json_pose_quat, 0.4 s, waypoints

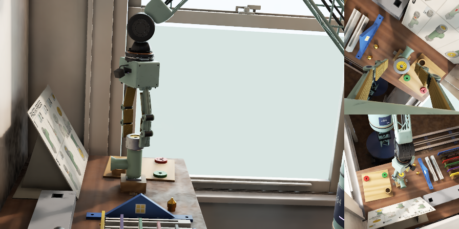R 809 -63 178, 0 0 -100, 44 -90 0, 103. Camera 887 1665 674, -10 -97 -24, -99 9 7
{"arm": {"position": [0.809, -0.063, 0.178], "rotation": [0.001, -0.974, -0.226, 0.000], "gripper": 0.103}}

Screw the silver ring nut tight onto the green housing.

{"arm": {"position": [0.788, -0.061, 0.250], "gripper": 0.110}}
